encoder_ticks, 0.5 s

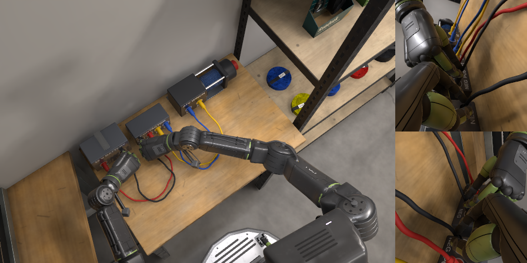R joints 54 4 -56 62 53 -42 -61, 638 91 48, 61 5 -79, -1 100 5, 0, tips 16 37 123, 17 58 125, 7 44 67, -10 41 61, -22 40 55. L joints 38 24 -20 69 78 -62 -98, 637 173 48, 58 -17 -79, 0 98 -21, 0, tips 16 -36 124, 17 -57 125, 6 -44 69, -10 -41 60, -21 -40 54. Torso joints 467. Base. Camera 175 210 1408, 28 -21 -94, -58 -81 1
2662,2088,1411,2754,2651,1565,1349,0,16,37,123,17,58,125,7,44,67,-10,41,61,-22,40,55,2485,2321,1820,2836,2936,1341,932,0,16,-36,124,17,-57,125,6,-44,69,-10,-41,60,-21,-40,54,467,0,0,2048

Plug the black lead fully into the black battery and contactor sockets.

2678,2173,1433,3026,2589,1398,1527,23,15,20,124,15,74,125,6,43,74,-10,41,65,-21,40,59,2457,2419,1855,3076,2938,1267,1122,24,14,-19,124,14,-74,125,6,-43,74,-10,-41,64,-21,-39,58,467,-1,0,2048
